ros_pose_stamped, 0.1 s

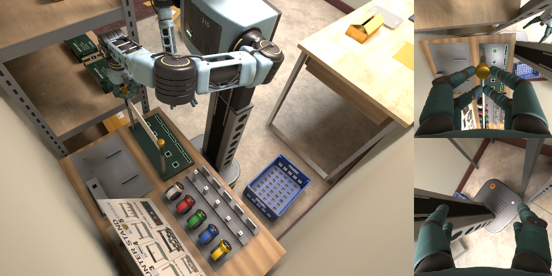R 63 -168 762, 6 61 -79, 63 -64 -45, 112, tips 19 -66 131, 19 66 131, -19 66 131, -19 -66 131. L 376 -72 1133, 0 0 -100, -100 1 0, 20, tips 19 18 130, 19 -18 130, -19 -6 127, -19 6 127. Base. Camera 555 580 1880, -36 -39 -85, -82 57 9
right_pose: {position: {x: 0.0633, y: -0.1683, z: 0.7622}, orientation: {x: -0.895, y: -0.306, z: -0.132, w: 0.296}}
right_gripper: {position: 0.1117}
right_thumb: {thumb_x: 0.0186, thumb_y: -0.0660, thumb_z: 0.1311}
right_index: {index_x: 0.0186, index_y: 0.0659, index_z: 0.1311}
right_middle: {middle_x: -0.0186, middle_y: 0.0659, middle_z: 0.1311}
right_ring: {ring_x: -0.0186, ring_y: -0.0659, ring_z: 0.1311}
left_pose: {position: {x: 0.3761, y: -0.0718, z: 1.1328}, orientation: {x: -0.704, y: 0.710, z: 0.002, w: 0.001}}
left_gripper: {position: 0.0198}
left_thumb: {thumb_x: 0.0190, thumb_y: 0.0175, thumb_z: 0.1302}
left_index: {index_x: 0.0186, index_y: -0.0185, index_z: 0.1305}
left_middle: {middle_x: -0.0186, middle_y: -0.0062, middle_z: 0.1266}
left_ring: {ring_x: -0.0186, ring_y: 0.0062, ring_z: 0.1266}
base: {forward: 0.0000, left: 0.0000, turn_left: 0.000}

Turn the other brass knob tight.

right_pose: {position: {x: 0.0630, y: -0.1685, z: 0.7621}, orientation: {x: -0.896, y: -0.306, z: -0.132, w: 0.295}}
right_thumb: {thumb_x: 0.0186, thumb_y: -0.0658, thumb_z: 0.1312}
right_index: {index_x: 0.0186, index_y: 0.0657, index_z: 0.1312}
right_middle: {middle_x: -0.0186, middle_y: 0.0657, middle_z: 0.1312}
right_ring: {ring_x: -0.0186, ring_y: -0.0657, ring_z: 0.1312}
left_pose: {position: {x: 0.3879, y: -0.0759, z: 1.1323}, orientation: {x: -0.427, y: 0.904, z: 0.002, w: 0.001}}
left_gripper: {position: 0.0046}
left_thumb: {thumb_x: 0.0190, thumb_y: 0.0048, thumb_z: 0.1263}
left_index: {index_x: 0.0186, index_y: 0.0004, index_z: 0.1235}
left_middle: {middle_x: -0.0186, middle_y: 0.0012, middle_z: 0.1236}
left_ring: {ring_x: -0.0186, ring_y: -0.0012, ring_z: 0.1237}
